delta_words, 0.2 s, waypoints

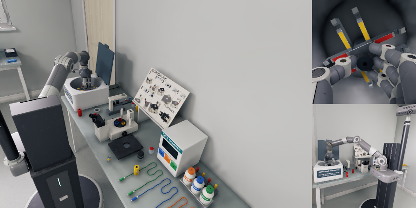R -547 905 1536, 0 100 0, -17 0 99, 28, tips 0 -25 175, 30 18 177, 0 27 178, -30 19 177. Base. Camera 1844, 7 56 83, 99 -12 0

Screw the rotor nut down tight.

R left 1 cw 26 close 15t500509497i500500500m500491498r500499500 B500500500
